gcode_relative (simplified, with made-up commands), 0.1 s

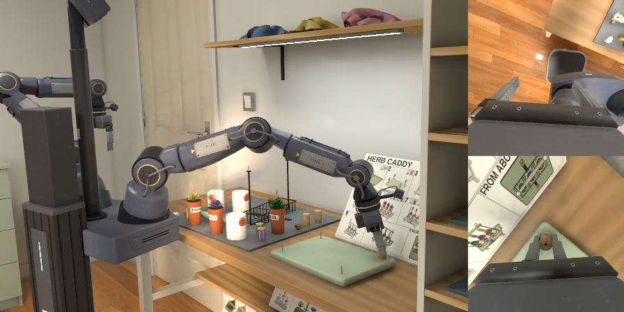R 329 -822 53, 12 -24 -96, -89 -46 0, 23. L 222 268 289, 0 0 -100, 0 -100 0, 110. Base. Camera -984 -1361 564, 77 62 -17, 62 -78 -4

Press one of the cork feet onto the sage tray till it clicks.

T1 G91 G1 X0.0 Y0.0 Z0.0 A0.0 B0.0 C0.0 S0.0
